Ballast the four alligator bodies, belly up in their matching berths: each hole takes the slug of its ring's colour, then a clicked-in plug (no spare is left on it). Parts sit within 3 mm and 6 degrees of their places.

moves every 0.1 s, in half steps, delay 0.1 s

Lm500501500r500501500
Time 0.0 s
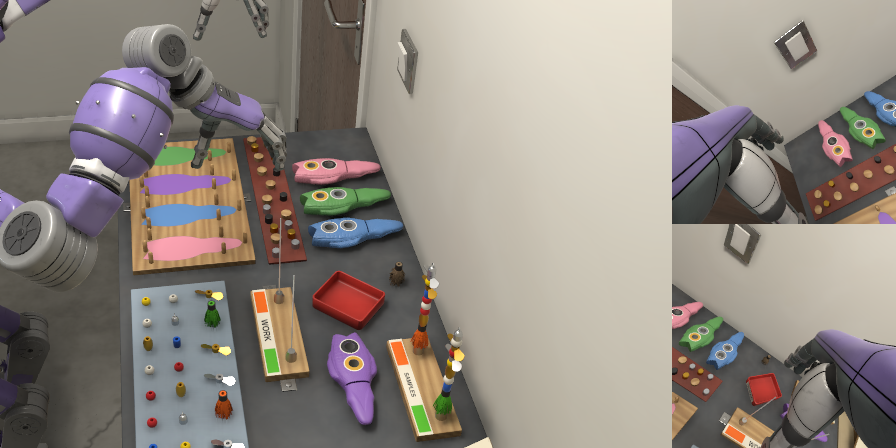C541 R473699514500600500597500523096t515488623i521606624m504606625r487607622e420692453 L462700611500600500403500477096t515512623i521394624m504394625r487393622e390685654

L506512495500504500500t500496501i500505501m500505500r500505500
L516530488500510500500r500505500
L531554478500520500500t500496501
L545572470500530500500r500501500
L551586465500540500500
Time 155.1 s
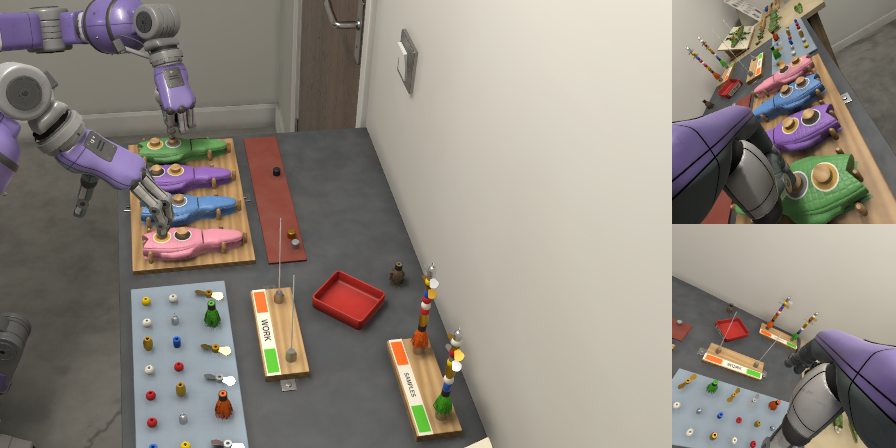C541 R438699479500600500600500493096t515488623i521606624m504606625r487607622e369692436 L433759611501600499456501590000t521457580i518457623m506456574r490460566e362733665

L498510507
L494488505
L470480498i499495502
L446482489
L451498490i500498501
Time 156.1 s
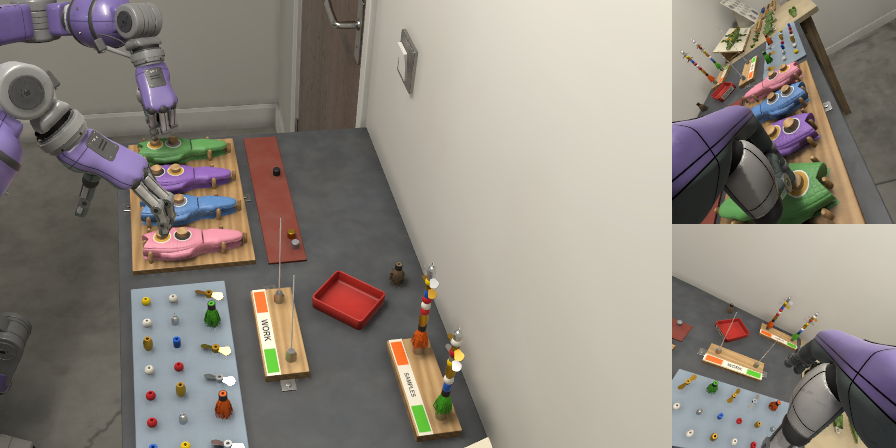C541 R438699479500600500600500493096t515488623i521606624m504606625r487607622e369692436 L424759610500600500456500590000t521456580i517454624m506456574r490460566e355730669

L499534506
L498530507
L498508507i499495502
L497486500i499494502
L506482462i499495502
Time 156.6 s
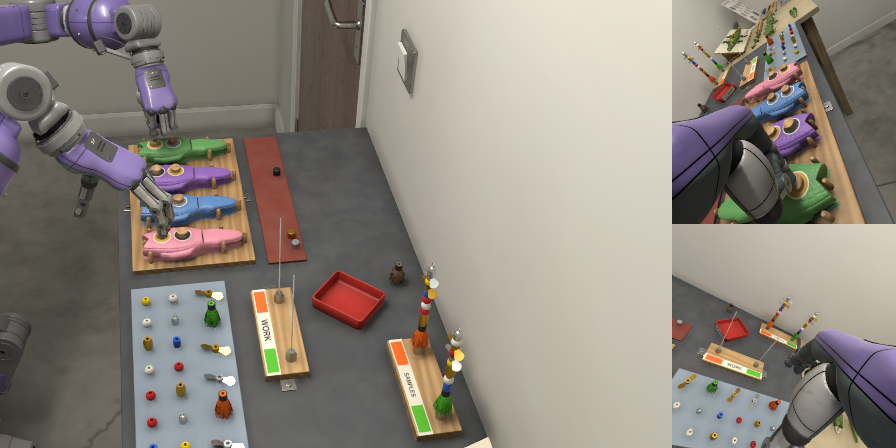C541 R438700479500600500600500493096t515488623i521606624m504606625r487607622e369692436 L424759610501600499456501590000t521456580i518454624m506456574r490460566e354730669

L517484421i500498501
L519492398i500499500
L521494400i500502499
L512504435
L505514471
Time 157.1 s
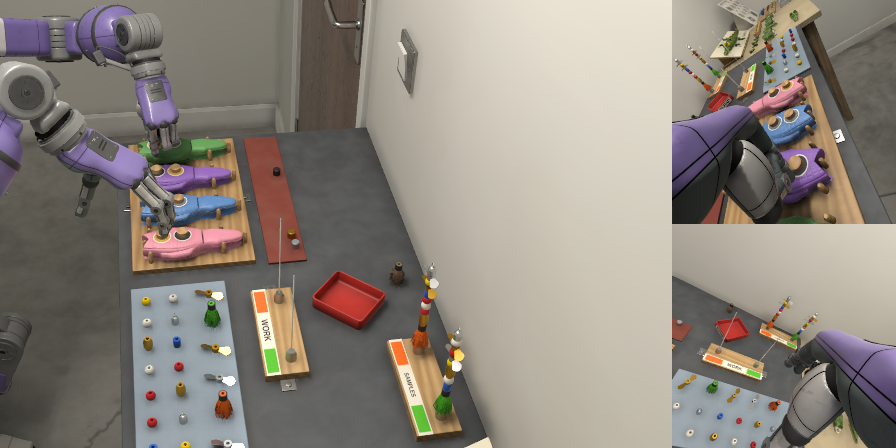C541 R438699479500600500600500493096t515488623i521606624m504606625r487607622e369692436 L427756592500600500456500590000t521456580i517454624m506456574r490460566e369737660

L499524493
L502528499i500498501
L501528502i500498501
L500534503i500498501
L499534506i499496501
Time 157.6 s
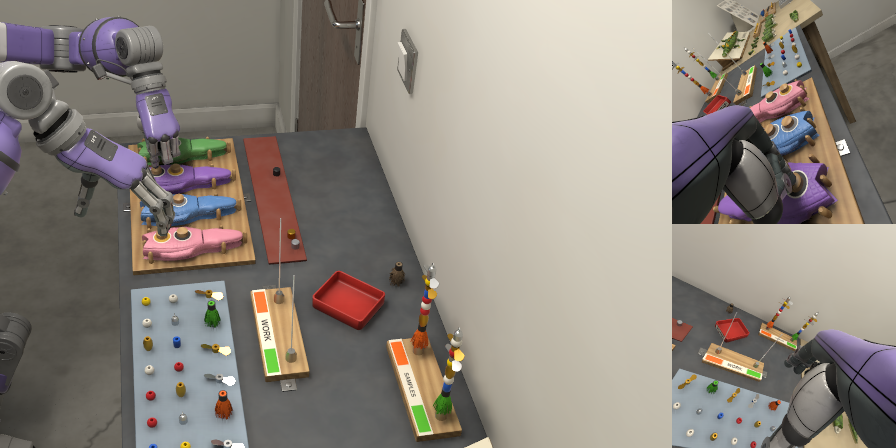C541 R438699479500600500600500493096t515488623i521606624m504606625r487607622e369692436 L428759587501600499456501590000t521456580i518457623m506456574r490460566e370740657

L498528507i499495502
L496506508
L503484508i499494502
L530478509i499494502
L553482509
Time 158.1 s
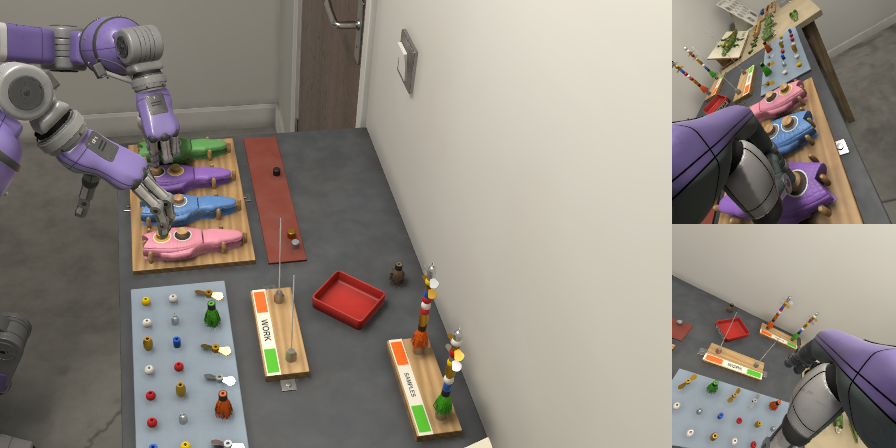C541 R438700480500600500600500493096t515488623i521606624m504606625r487607622e369692436 L428758588500600500456500590000t521456581i518454624m506456574r490460566e371739657

L546498507i500498501
L525512503i500501500
L507524502
L501530502
L500528503
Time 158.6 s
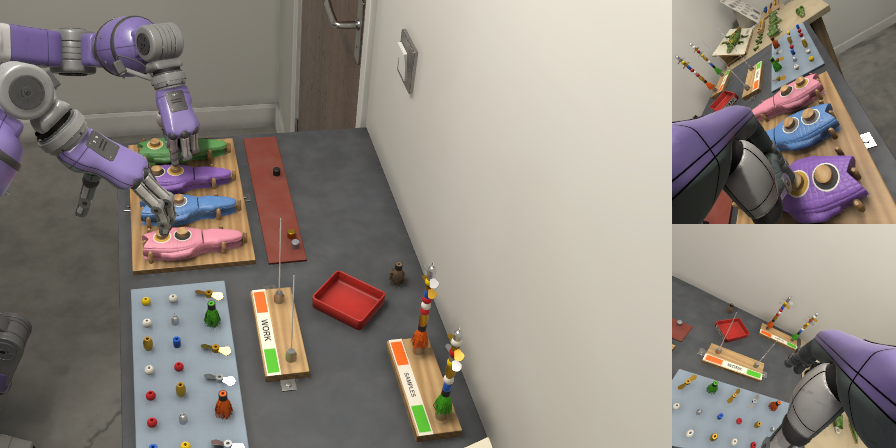C541 R438699480500600500600500493096t515488623i521606624m504606625r487607622e369692436 L437758589500600500456500590000t521456580i517453624m506456574r490460566e376740654

L500534503
L498536504
L498530507i500497501
L498508507i499494502
L498486507i499494502
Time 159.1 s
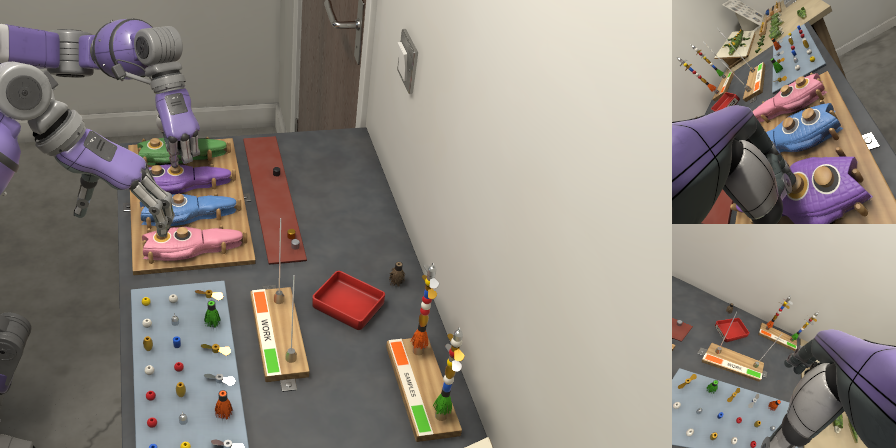C541 R438699479500600500600500493096t515488623i521606624m504606625r487607622e369692436 L437759589501600498456502590000t521456580i518456623m506456574r490460566e375740654

L498482504i499496501
hold
Li500499500
hold
L502500493
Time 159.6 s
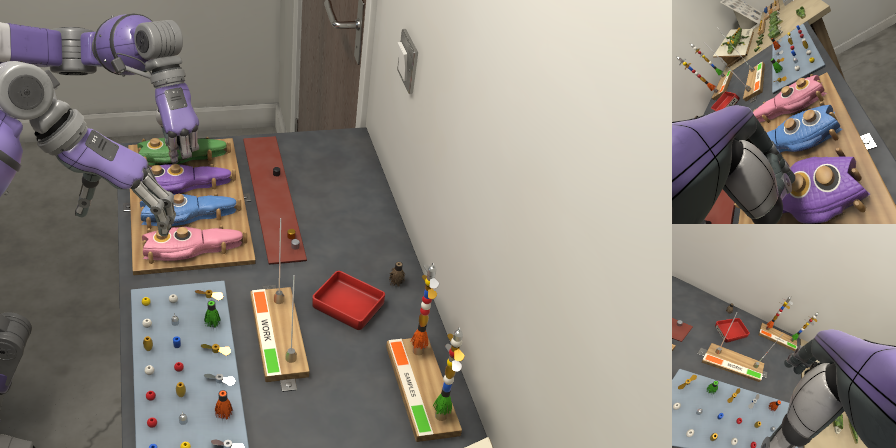C541 R438699480500600500600500493096t515488623i521606624m504606625r487607622e369692436 L437756590500600500456500590000t521456580i517454624m506456574r490460566e376739654

L509498457i500498501
L516496416
L520496393
L521496397
L512504432
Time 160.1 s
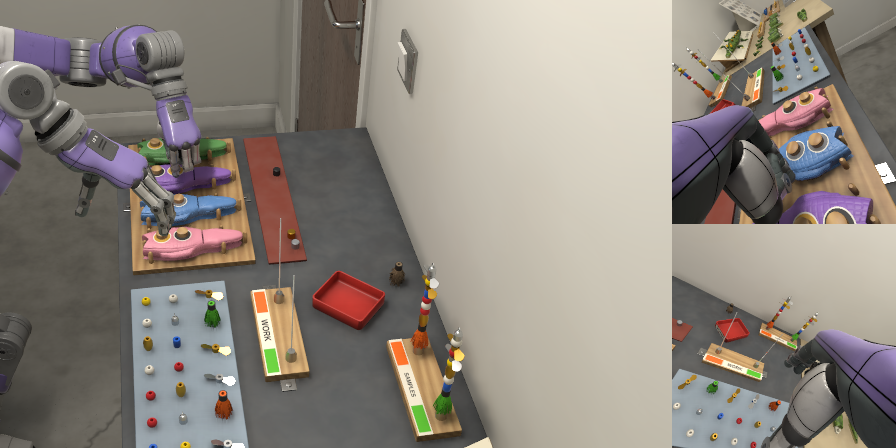C541 R438699479500600500600500493096t515488623i521606624m504606625r487607622e369692436 L439756576500600500456500590000t521456581i518452624m506456574r490460566e385741644

L505514471
L501526494
L500528500
L500530500
L500536503i499497501
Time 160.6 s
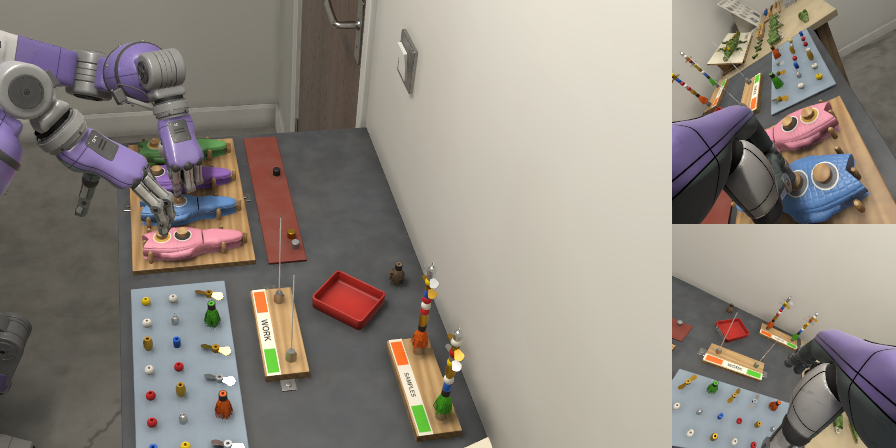C541 R438699480500600500600500493096t515488623i521606624m504606625r487607622e369692436 L441758566501600499456501590000t521456580i518454624m506456574r490460566e388743638

L499536506
L498530507
L498508507
L492486506i498493502
L469480499i498493502
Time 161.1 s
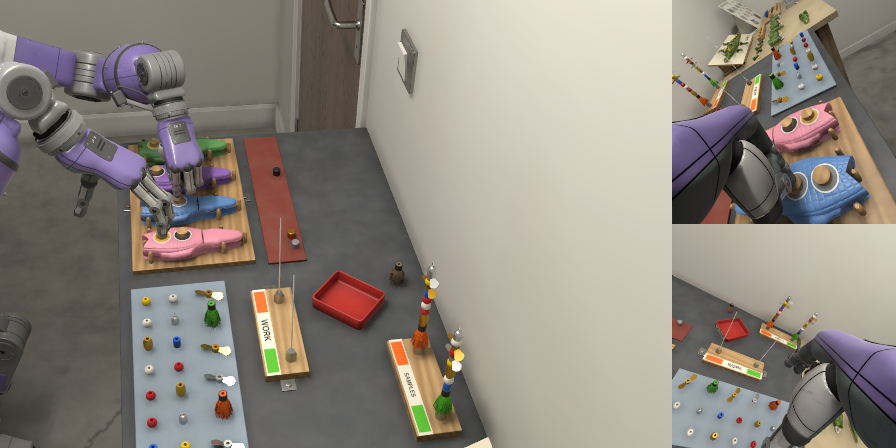C541 R438699479500600500600500493096t515488623i521606624m504606625r487607622e369692436 L441758566501600499456501590000t521456580i518456623m506456574r490460566e388743638

L447484491i499497501
L453500491i500498501
L475512497i500500501
L493522498
L499530498
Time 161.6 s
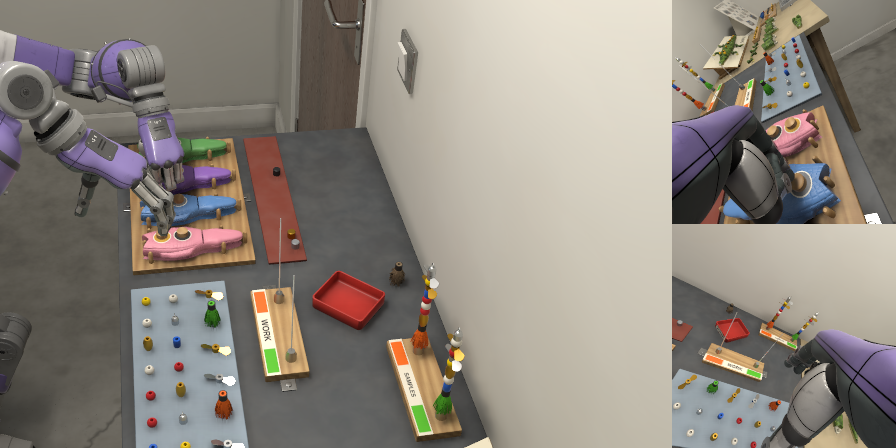C541 R438699480500600500600500493096t515488623i521606624m504606625r487607622e369692436 L433757565500600500456500590000t521456580i517451625m506456574r490460566e386744640

L500530500
L500534503
L499534506i499498501
L499530506
L498508507
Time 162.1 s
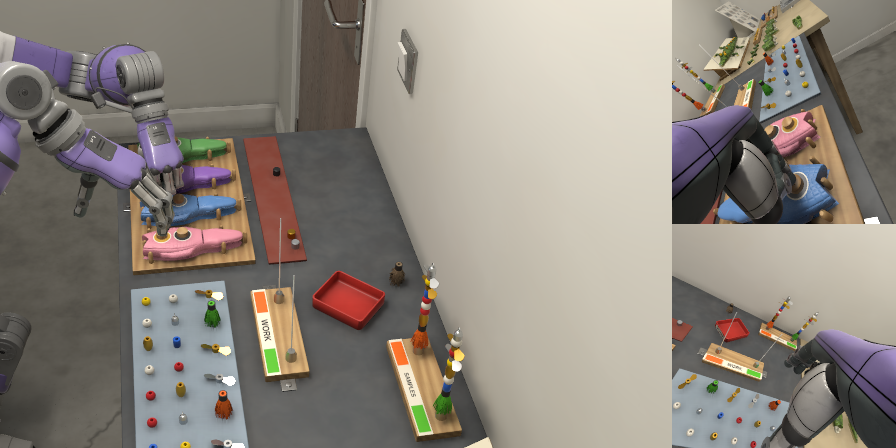C541 R438699479500600500600500493096t515488623i521606624m504606625r487607622e369692436 L433759564501600498456502590000t521456580i518456623m506456574r490460566e385745640

L500486500i499494502
L509480463
L519482417
L522492391i500501500
L522496399
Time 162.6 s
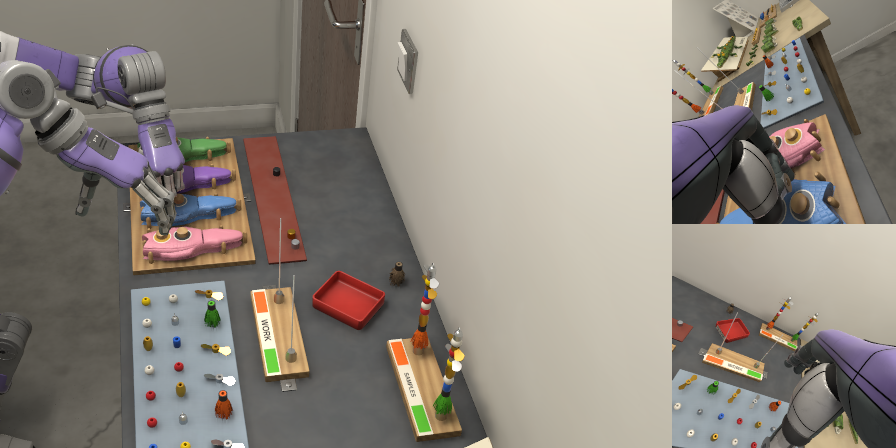C541 R438699480500600500600500493096t515488623i521606624m504606625r487607622e369692436 L434756556500600500456500590000t521456581i517451625m506456574r490460566e391744633

L515504432
L507514469
L501524492
L500528500
L501528502
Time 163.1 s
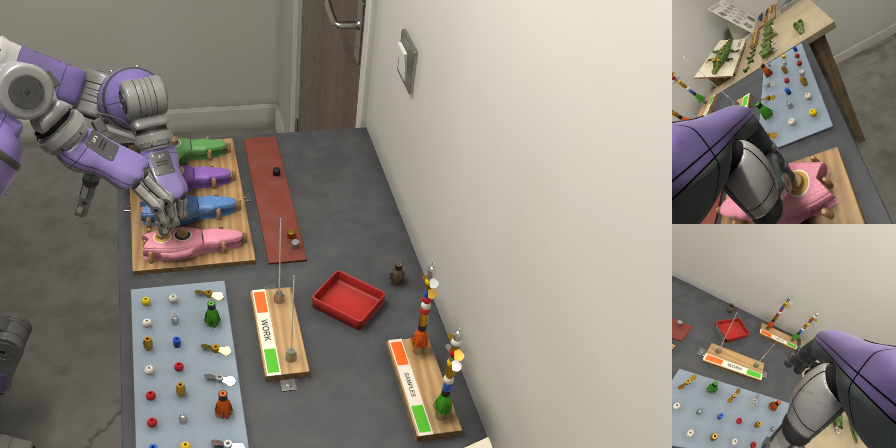C541 R438699480500600500600500493096t515488623i521606624m504606625r487607622e369692436 L437758541500600500456500590000t521456580i517453624m506456574r490460566e397745620

L501534504
L499534506
L498528507i499497501
L498508507
L503486508i499496501
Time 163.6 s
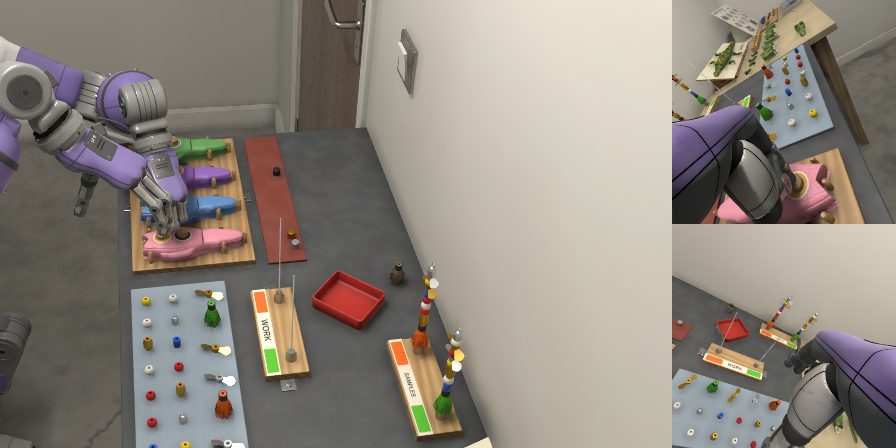C541 R438699479500600500600500493096t515488623i521606624m504606625r487607622e369692436 L438759541501600498456502590000t521456580i518456623m506456574r490460566e396746620

L530478509i499496501
L553480512i500497501
L546498510i500498501
L525512506
L508524501
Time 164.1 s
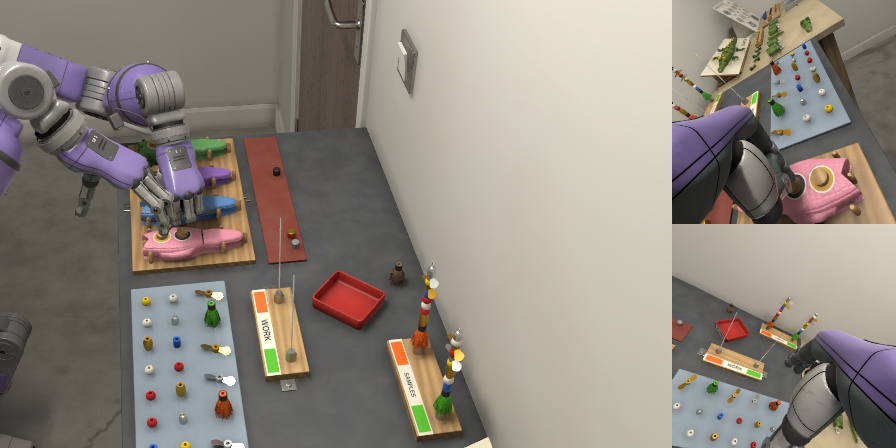C541 R438699480500600500600500493096t515488623i521606624m504606625r487607622e369692436 L445756543500600500456500590000t521456580i518453624m506456574r490460566e399742619

L501530502
L498530501
L500536503
L499536506i499497501
L498528507i499495502
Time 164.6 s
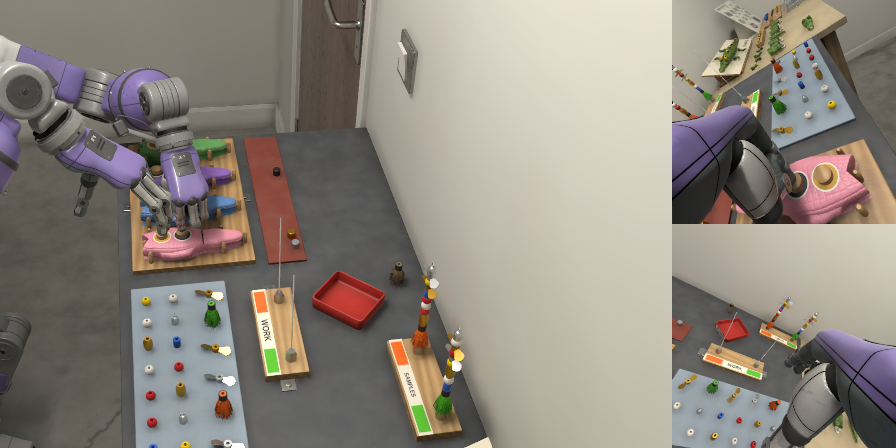C541 R438699479500600500600500493096t515488623i521606624m504606625r487607622e369692436 L446759542501600498456502590000t521456580i518456623m506456574r490460566e398743619

L498500507
L498472507i499494502
L500468503i499495502
Li500499500
Li500501500
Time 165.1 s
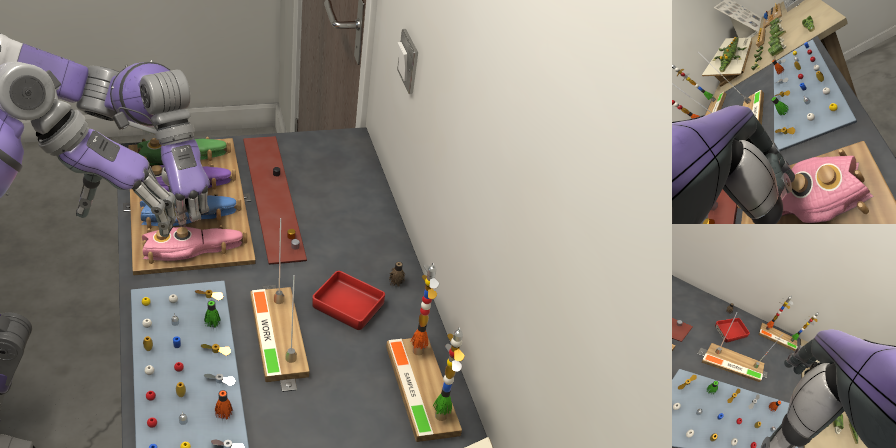C541 R438700480500600500600500493096t515488623i521606624m504606625r487607622e369692436 L446755543500600500456500590000t521456581i517451625m506456574r490460566e399741619

L500498500
Li500501500
hold
Lt500500502i500497501
Lt499502518i498483504
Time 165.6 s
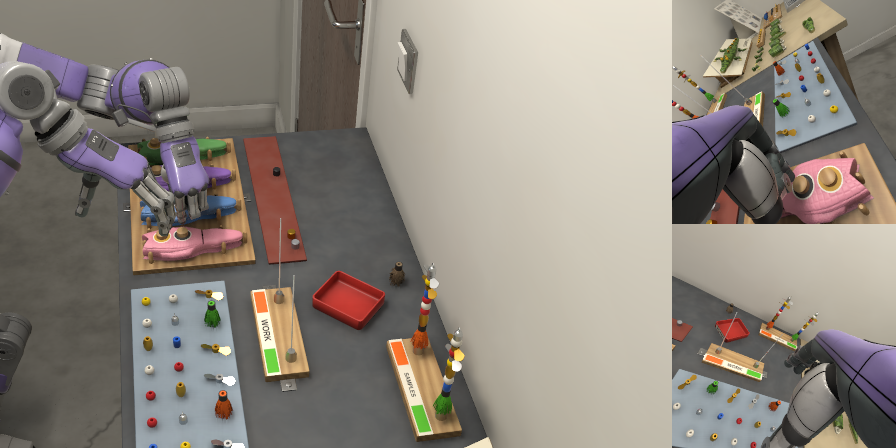C541 R438699480500600500600500493096t515488623i521606624m504606625r487607622e369692436 L446754543500600500456500590000t521456581i517452625m506456574r490460566e400740619

Lt496519538i497463504
Lt495542540i498452499
Lt495551523i500460495
Li501478495
Lt499518497
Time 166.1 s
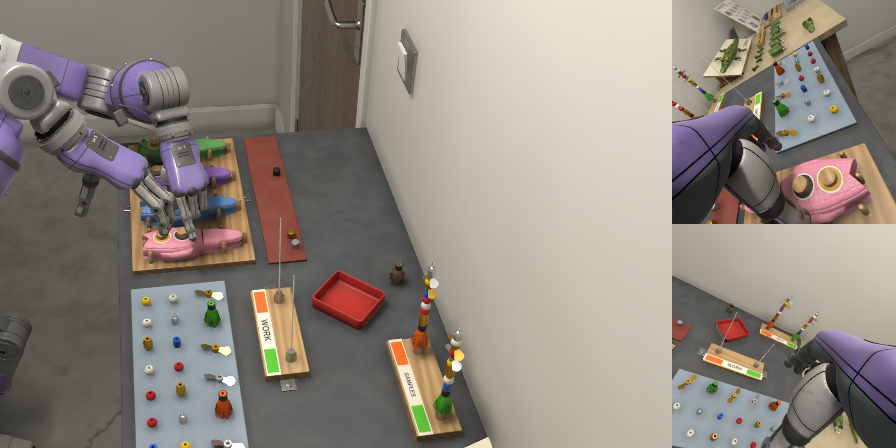C541 R438699480500600500600500493096t515488623i521606624m504606625r487607622e369692436 L446754543500600500456500590058t516501626i515399625m506456574r490460566e400740619

Lt500507498
hold
hold
Lt500489501i500505500
Lt500483501i500511500
Lt500485501i500510500
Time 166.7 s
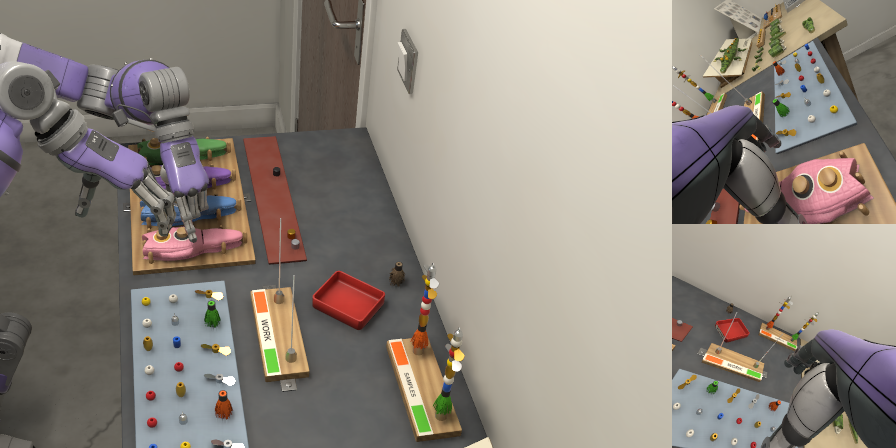C541 R438699480500600500600500493096t515488623i521606624m504606625r487607622e369692436 L446754543500600500456500590066t515510624i515400626m506456574r490460566e400741619

Lt500488500i500506499
Lt500487500i500507499
Lt500487500i500511500
Lt500489500i500511500
Lt500491500i500512500
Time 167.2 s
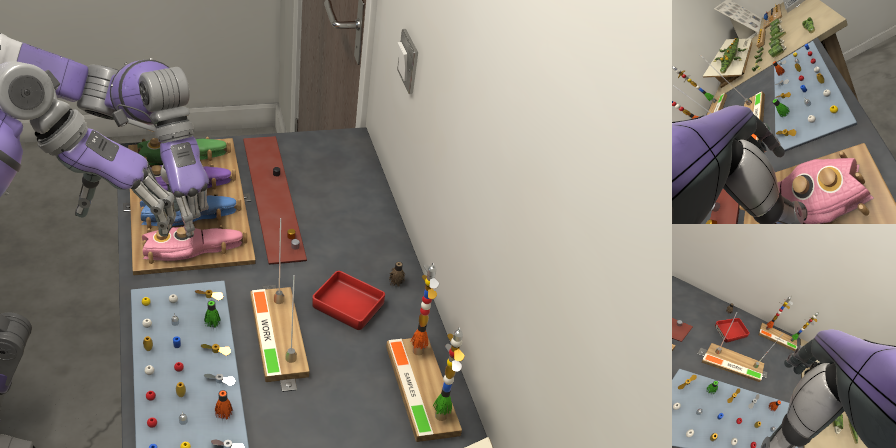C541 R438699480500600500600500493096t515488623i521606624m504606625r487607622e369692436 L446754543500600500456500590035t515486624i515416625m506456574r490460566e400741619

Lt500492500i500512500
Lt500499499i500504499m500500499
Lt500502500i500501500m499500500
Lt500498500i500503500m499500500
Lt500497500i500505500m500500499
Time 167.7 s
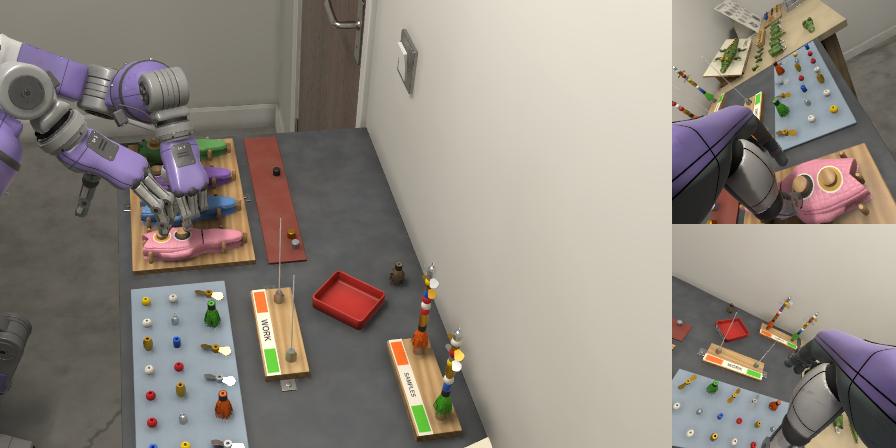C541 R438699480500600500600500493096t515488623i521606624m504606625r487607622e369692436 L446754543500600500456500590021t515478624i516428625m506456574r490460566e400741619

Lt500499500i500501500m501500500
Lt500499500i500501500
Lt500495499i500505499m500500499r500500499
L499510498t500499500i500501500m500500501r500499500
L498526497t500496499i500504499m499500500r500500499
L498532497t499501501i499498501m500500501r500500501
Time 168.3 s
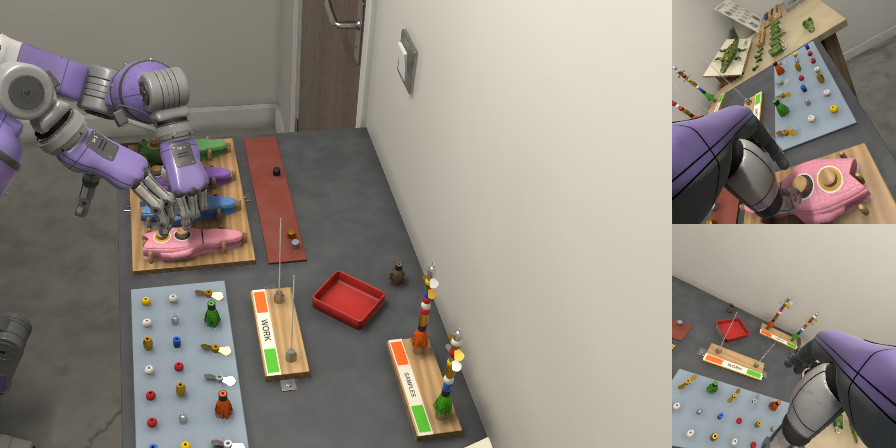C541 R438699480500600500600500493096t515488623i521606624m504606625r487607622e369692436 L446755543500600500456500590013t515473624i516434625m506457573r490460565e400741619

L499528498i499498500
L499518498
hold
hold
hold
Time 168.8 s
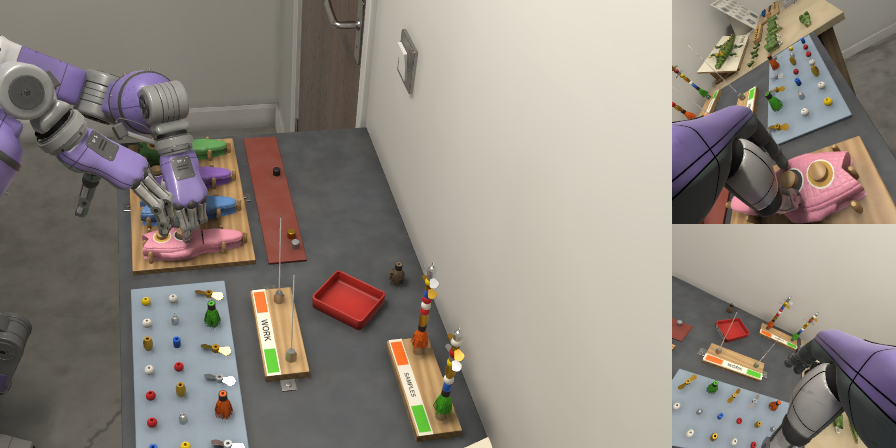C541 R438699480500600500600500493096t515488623i521606624m504606625r487607622e369692436 L446760543500600500456500590015t515474625i515432625m506457574r490460566e398744619

Lt500493500i500504501
hold
Li500505500
Lt501496499i501504499r500500499
Lt500499499r500500499
L498500501t500499500i500503500r500501500
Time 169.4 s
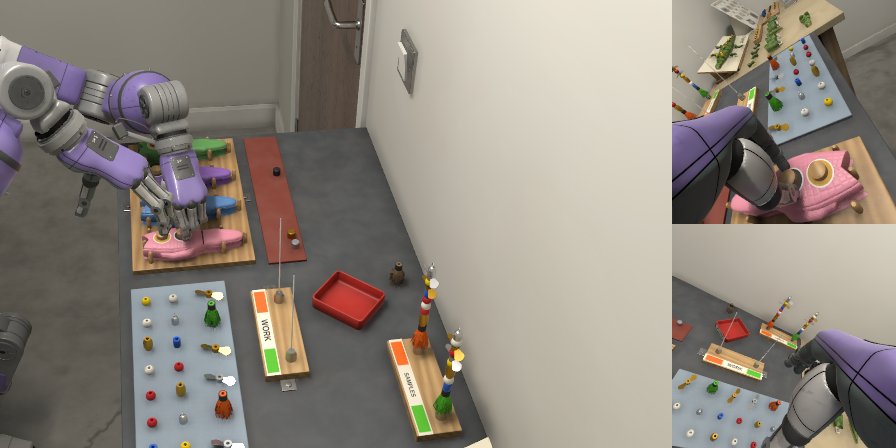C541 R438699480500600500600500493096t515488623i521606624m504606625r487607622e369692436 L446760543500600500456500590007t515468625i516437626m506457574r490460566e398744619

L497500502t501496499i500504499r500500501
L497496502t501492498i500506498m500500497r500499498
L498486501t501493498i501506498r500500497
L500474500i501506498m500500497r500500497
L500474500m500500497r500500497
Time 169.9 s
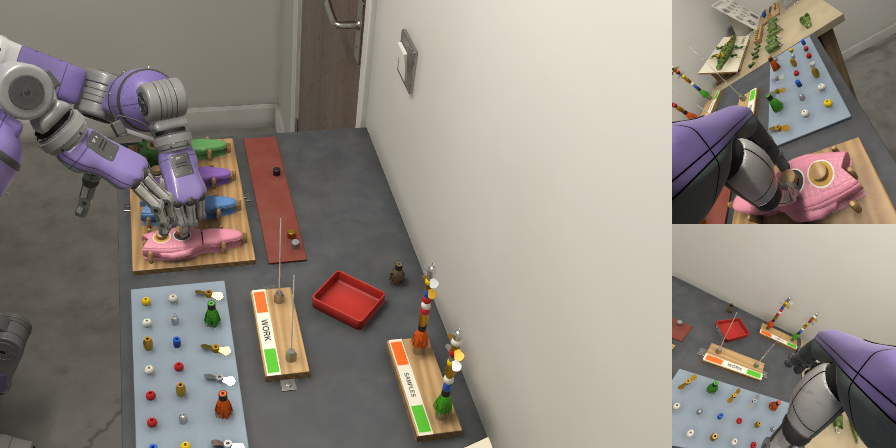C541 R438699480500600500600500493096t515488623i521606624m504606625r487607622e369692436 L445758543500600500456500590006t515468624i515437625m507456572r490460564e398743619

L500486500m500500497r500500497
Li501506499m500500497r500499497
hold
Lm500500498
L500494500
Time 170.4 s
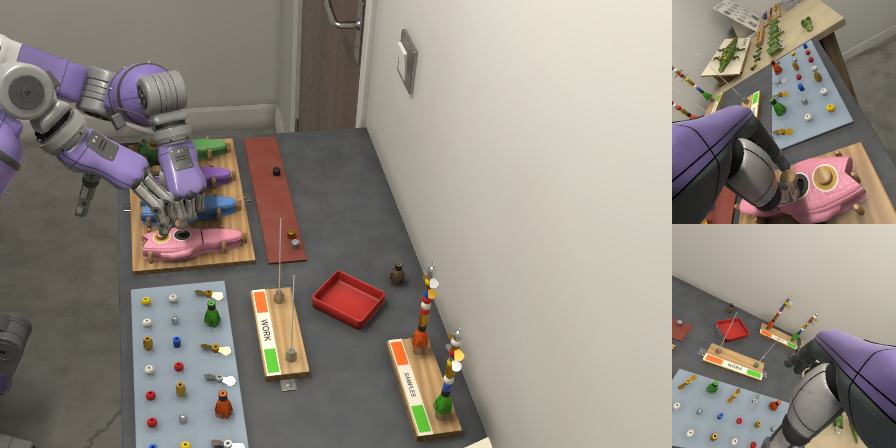C541 R438699480500600500600500493096t515488623i521606624m504606625r487607622e369692436 L445756543500600500456500590006t515468624i516437626m507456568r490459560e399742619

L500482500
L500478500
hold
L500508500
L500528500
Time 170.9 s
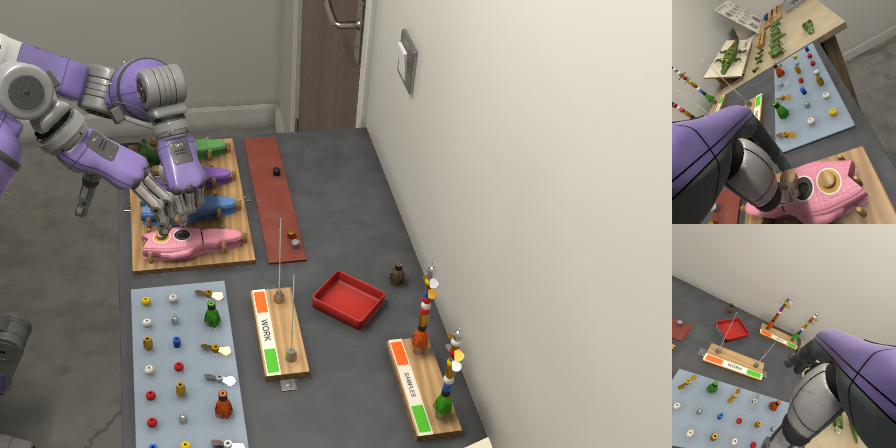C541 R438699480500600500600500493096t515488623i521606624m504606625r487607622e369692436 L445753543500600500456500590006t515468624i516437626m507456567r490459559e400740618

L500532500
L500520500
hold
hold
hold
L500504500
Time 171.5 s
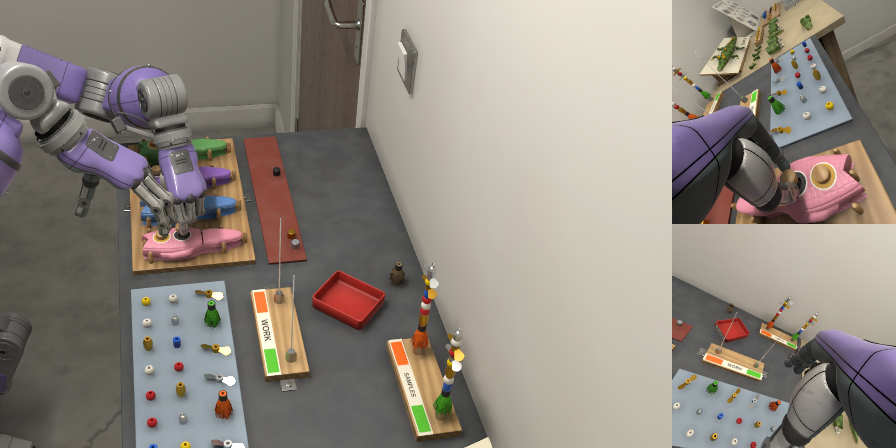C541 R438699480500600500600500493096t515488623i521606624m504606625r487607622e369692436 L445757543500600500456500590006t515468624i516437626m507456567r490459559e398742619

L503510500
L503516500
L500514500
L500508500
hold
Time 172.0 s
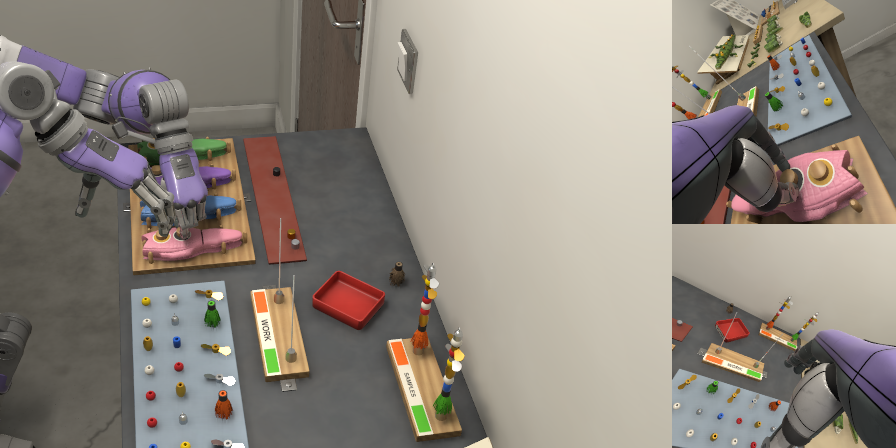C541 R438699480500600500600500493096t515488623i521606624m504606625r487607622e369692436 L445760543500600500456500590006t515468624i516437626m507456567r490459559e398744619

hold
L500500500
Lt500495499i500505499
Lt500498500i500502500
Lt500501500i500499500
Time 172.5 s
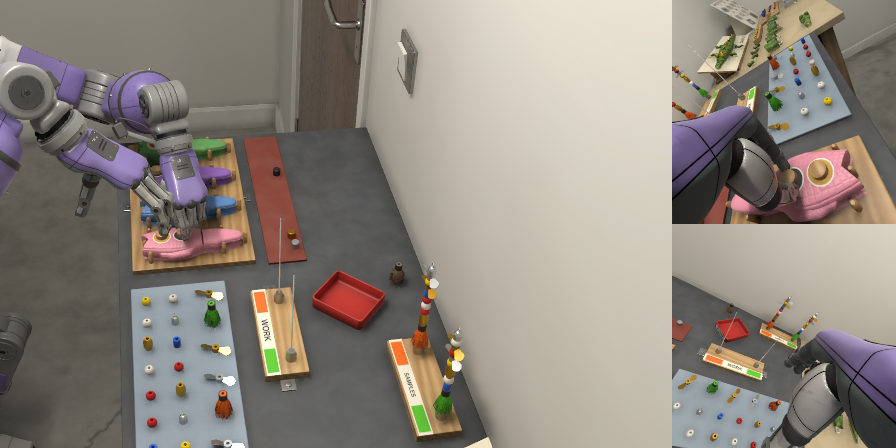C541 R438699480500600500600500493096t515488623i521606624m504606625r487607622e369692436 L446760543500600500456500590006t515468624i515437626m507456567r490459559e398744619

Lt500501500i500499500
Lt500502500i500498500
Lt500502500i500497500
Lt500505500i500495500m500500501r500500501
Lm500501503r500501504
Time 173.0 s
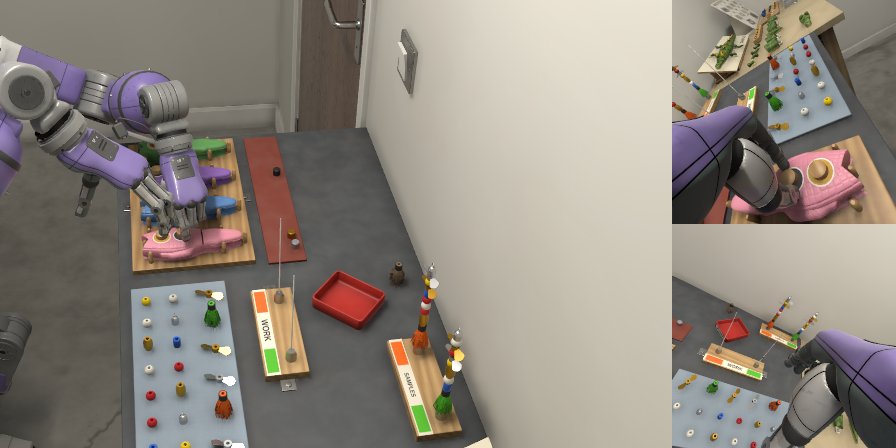C541 R438699480500600500600500493096t515488623i521606624m504606625r487607622e369692436 L446760543500600500456500590010t515471625i515434626m507456567r490459560e398744619

Lm500502504r500501505
Lt500502500m500501504r500501504
Lr500500503
Lm500500502
L500498500i500501499m500499502
L500490500
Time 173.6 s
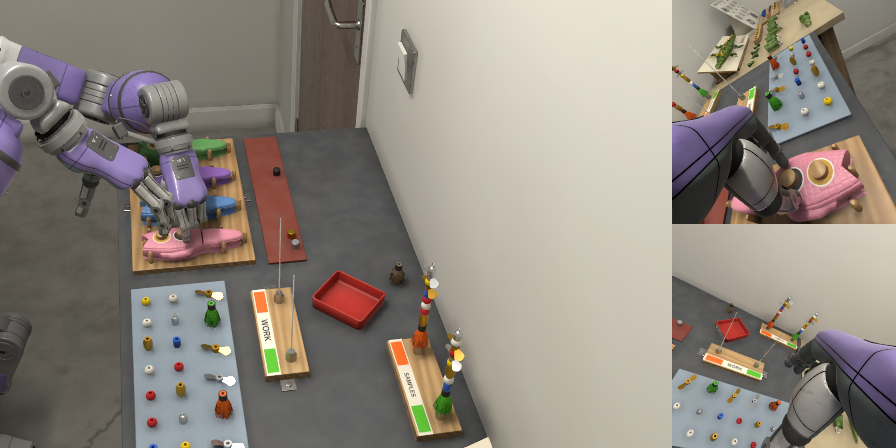C541 R438699480500600500600500493096t515488623i521606624m504606625r487607622e369692436 L446760543500600500456500590016t515475625i515431626m507458572r490460566e398744619

L500480500
L500474500m499499501
L499476498
L499486498
hold
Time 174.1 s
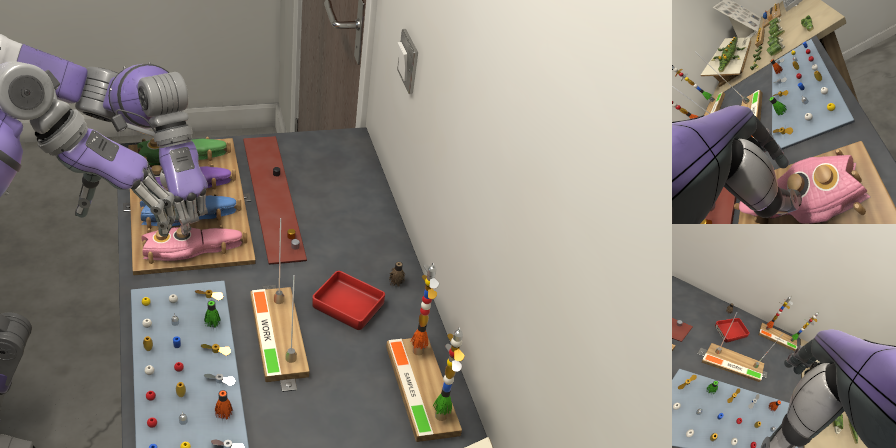C541 R438699480500600500600500493096t515488623i521606624m504606625r487607622e369692436 L446756543500600500456500590016t515475625i516431625m506457574r490460566e399742619

hold
Lt501500500i499499500
Lt515494500i500492501m500501504r500500501
Lt539476492i500466497m499491530r500501516
Lt549457477i504441484m497449551r497475548
Lt535444462i510441474m498404531r493423546
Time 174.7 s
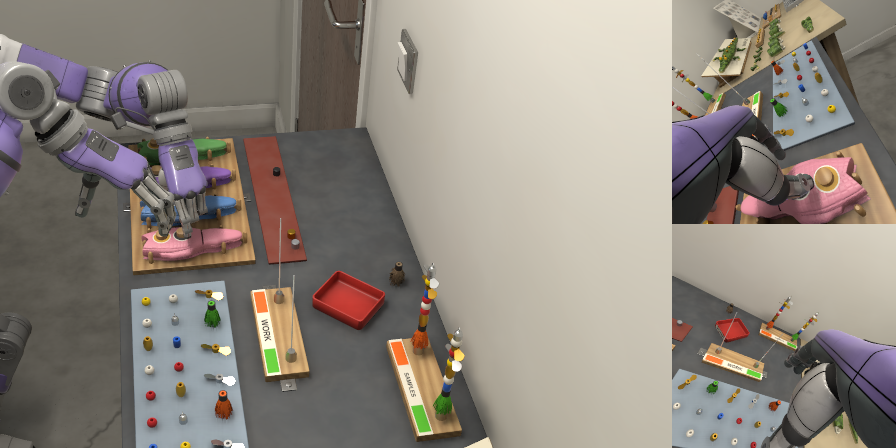C541 R438699480500600500600500493096t515488623i521606624m504606625r487607622e369692436 L445755543500600500456500590015t544461622i515408625m505454595r490462577e399741619

Lt502442456i509467481m500407499r493403515
Lt486461470i507487490r496427486
Lt489484488i503494494m501484488
Lt496500502i498506506m500501500r500490491
Lt499514510i491536523m499537516r501518511
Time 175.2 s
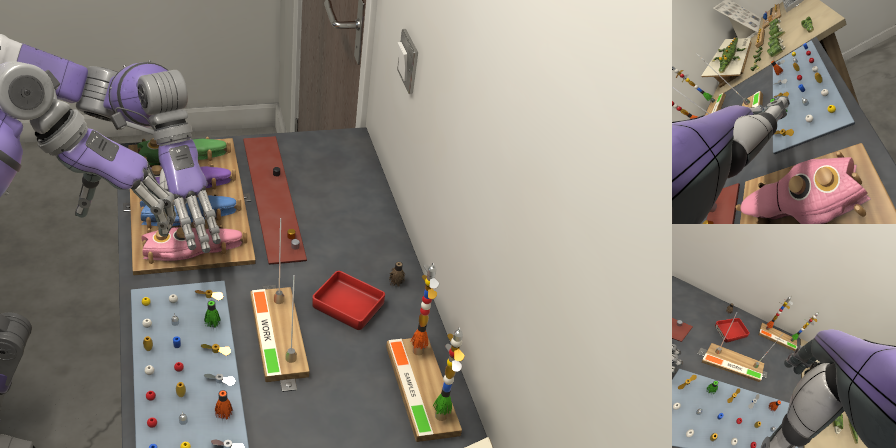C541 R438699480500600500600500493096t515488623i521606624m504606625r487607622e369692436 L445755543500600500456500590026t558397575i526360601m504353609r483360603e399741618

Lt490528513i490569527m500585503r504571514
Lt479539508i495578514m502591468r507595480
Lt468544495i500552502m502558450r506572453
Lt476531495m502519464r504528454
Li500505499r501504479
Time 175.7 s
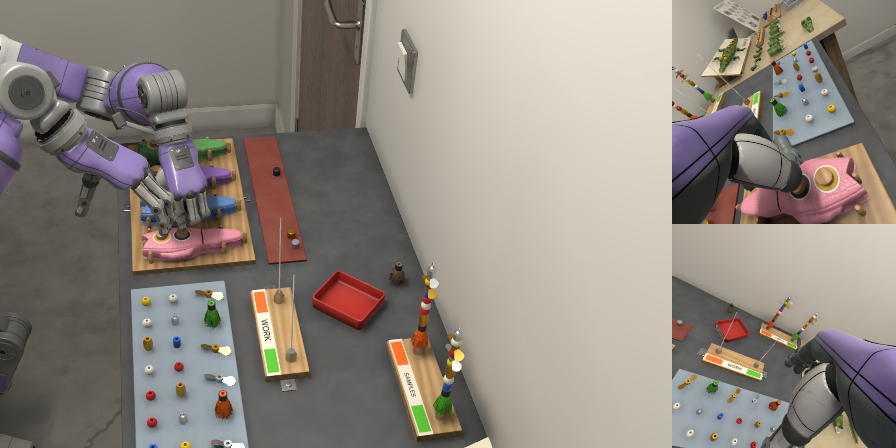C541 R438699480500600500600500493096t515488623i521606624m504606625r487607622e369692436 L445755543500600500456500590000t531444585i517446626m506455581r490459579e399741619

Lt494503497i500504499m500501496r500500492
Lt498502498i500504499
L501510502t498502499r500500499
L504520502t499502499i500503499
L504528502t499501499
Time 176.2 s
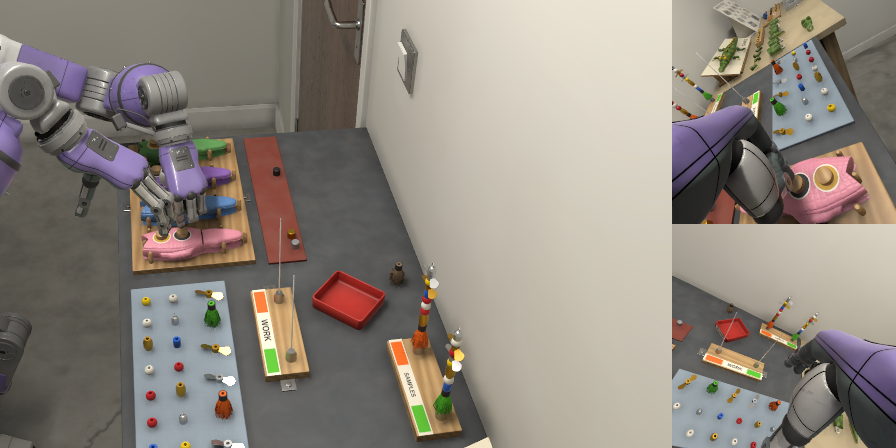C541 R438699480500600500600500493096t515488623i521606624m504606625r487607622e369692436 L446756543500600500456500590000t522455581i517451625m506457574r490460566e399742619

L501530502i500501500
L498532501
L498540504
L498540504
Li500498501
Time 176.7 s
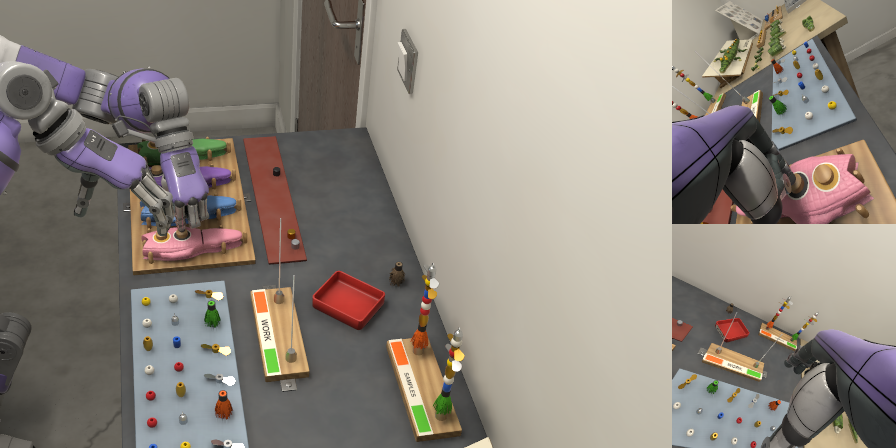C541 R438699479500600500600500493096t515488623i521606624m504606625r487607622e369692436 L446759542502600498456503590000t521456580i518456623m506457574r490460566e398743619

hold
L496532508i499494502
L496502508i499495502
L496472508i499494502
L498468504i499495502
L499480498i500499500
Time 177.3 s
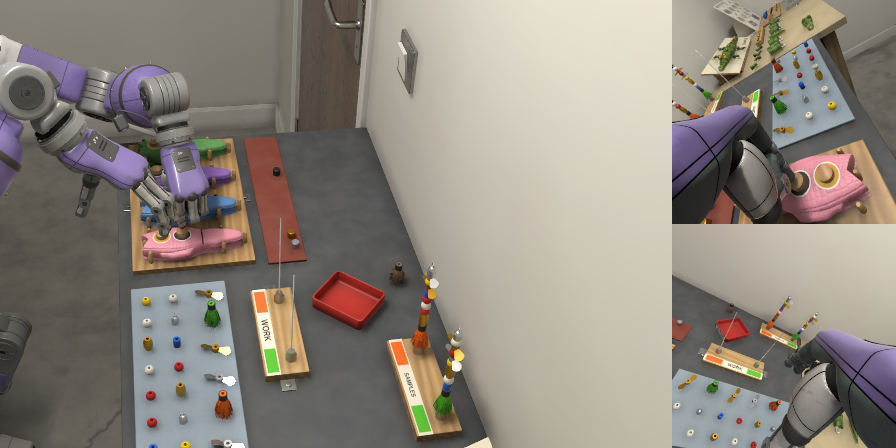C541 R438700480500600500600500493096t515488623i521606624m504606625r487607622e369692436 L446755543500600500456500590000t521456580i517451625m506457574r490460566e399742619

Li500501500
hold
Li500501500
Lt500499508i499493502
Lt498508529i498474504
Lt496532542i498455501
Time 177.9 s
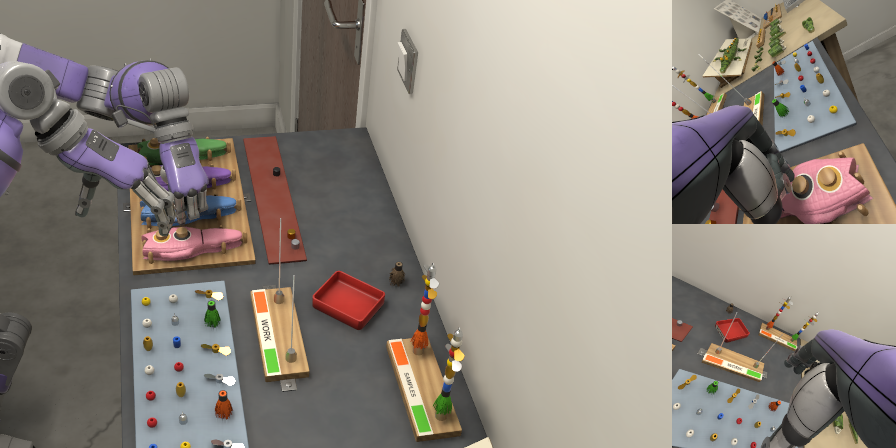C541 R438699480500600500600500493096t515488623i521606624m504606625r487607622e369692436 L446754543500600500456500590000t521456582i517450625m506457574r490460566e400741618

Lt495551533i499453497
Lt496546514i500467495
Lt498527499
hold
Lt500504499
